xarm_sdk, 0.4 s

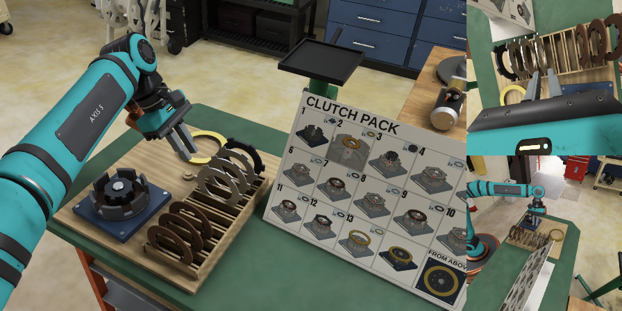R 732 180 1061, 12 -46 -88, -99 -10 -8, 16. Base. Camera 239 -284 1629, 62 44 -65, 57 -82 -1
arm.set_servo_cartesian([732.3, 180.0, 1061.4, -174.7, -27.9, -86.7])
arm.set_gripper_position(120)
base.move(0.0, 0.0, 0.0)

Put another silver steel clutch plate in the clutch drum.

arm.set_servo_cartesian([748.4, 161.1, 1042.2, -179.8, -29.8, -85.4])
base.move(-0.1, 0.0, 0.0)
